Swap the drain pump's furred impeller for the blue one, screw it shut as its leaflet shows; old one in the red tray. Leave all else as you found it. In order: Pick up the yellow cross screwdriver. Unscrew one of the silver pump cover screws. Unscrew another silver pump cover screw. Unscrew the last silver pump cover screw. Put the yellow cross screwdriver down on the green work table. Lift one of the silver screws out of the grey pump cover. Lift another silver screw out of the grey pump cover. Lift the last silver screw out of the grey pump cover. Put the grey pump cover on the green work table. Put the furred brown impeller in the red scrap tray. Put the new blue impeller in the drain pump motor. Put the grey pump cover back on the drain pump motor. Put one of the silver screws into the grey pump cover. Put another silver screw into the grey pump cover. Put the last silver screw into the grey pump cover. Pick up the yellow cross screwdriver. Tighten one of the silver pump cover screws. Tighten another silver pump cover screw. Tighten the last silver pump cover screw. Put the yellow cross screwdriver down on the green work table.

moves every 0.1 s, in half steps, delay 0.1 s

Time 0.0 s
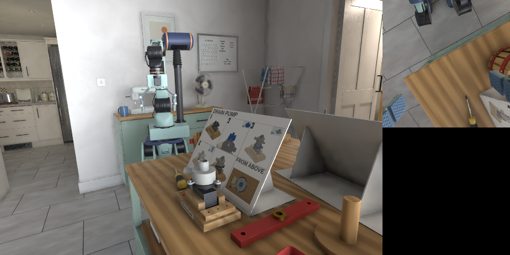C511 R459535513500600500597500522138e452446599

hold
B500499498
B501495491
B503490483
B505485474
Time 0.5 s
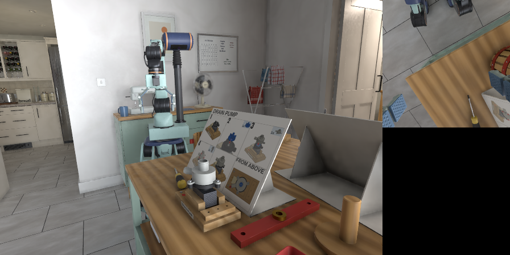C511 R456535512499600500598501521138e451446598

B506481466
B506477459
B507473453
B508469447
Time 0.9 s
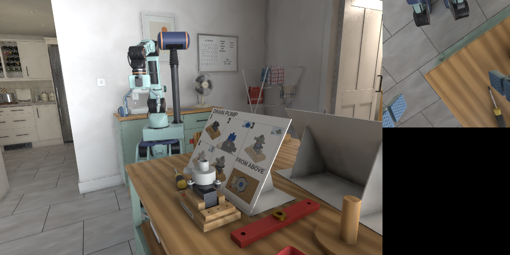C511 R436535508499600500600501510138e442446594

B509467441
B509464436
B509463435
B509462433
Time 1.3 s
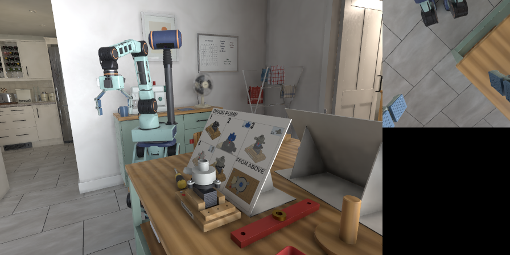C511 R402535506500600500600500492138e424446590

B509463434
B509463434
B510463435
B509464438
